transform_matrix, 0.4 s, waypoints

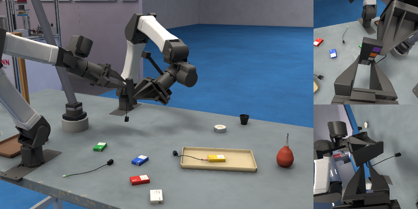R 232 -12 198, 55 71 -45, -21 -40 -89, 13. L 263 -14 165, -48 -65 -59, -79 62 -4, 33. Camera 794 -1046 479, -38 88 -29, 92 40 0
right matrix: 0.810 -0.208 0.548 0.232 -0.582 -0.400 0.708 -0.012 0.072 -0.893 -0.445 0.198; gripper: 0.013
left matrix: -0.385 -0.787 -0.482 0.263 -0.443 0.615 -0.652 -0.014 0.810 -0.037 -0.586 0.165; gripper: 0.033

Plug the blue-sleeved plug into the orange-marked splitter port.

right matrix: 0.811 -0.214 0.544 0.230 -0.581 -0.402 0.708 -0.015 0.067 -0.890 -0.450 0.199; gripper: 0.021
left matrix: -0.382 -0.788 -0.482 0.263 -0.443 0.614 -0.653 -0.015 0.811 -0.036 -0.584 0.165; gripper: 0.024
